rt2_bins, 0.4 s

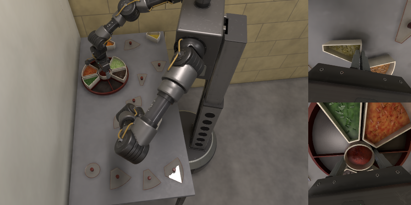R 581 -23 48, 0 0 -100, 73 -68 0, 79. L 258 364 40, 0 0 -100, 29 -96 0, 4. Base. Camera 69 909 1257, 11 -53 -84, -98 -19 0

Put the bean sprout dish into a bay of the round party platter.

0 128 128 128 127 128 128 42 128 128 128 128 128 128 255 128 128 128
